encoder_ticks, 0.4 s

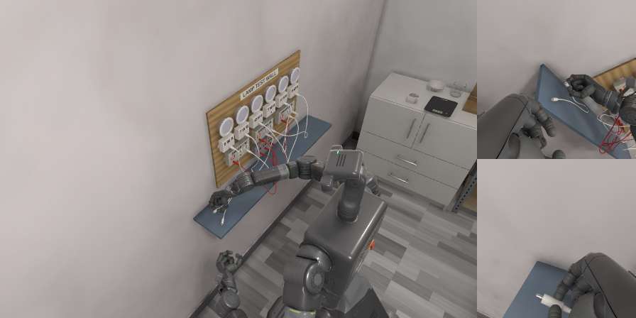R joints 65 20 -74 83 47 -52 74, 566 54 930, -6 52 -85, 100 3 -5, 0, tips 18 35 106, 19 55 108, 7 45 62, -10 43 55, -22 42 51. L joints -32 47 17 130 106 -38 44, 317 199 1008, 7 -100 -6, -94 -8 33, 9, tips 17 -30 106, 17 -64 108, 6 -43 74, -10 -40 66, -21 -38 59. Torso joints 336. Base. Camera -169 691 2149, 49 -55 -68, -78 -63 -5
2791,2271,1203,2987,2582,1461,2895,0,18,35,106,19,55,108,7,45,62,-10,43,55,-22,42,51,1681,2577,2241,3528,3250,1620,2545,9,17,-30,106,17,-64,108,6,-43,74,-10,-40,66,-21,-38,59,336,0,0,2048

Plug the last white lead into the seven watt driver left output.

2777,2349,1302,3170,2608,1275,3211,0,20,51,97,22,40,98,7,45,62,-10,44,55,-21,41,52,1681,2576,2241,3526,3251,1619,2543,9,17,-31,106,18,-65,108,6,-44,73,-10,-40,66,-21,-39,59,337,0,0,2048
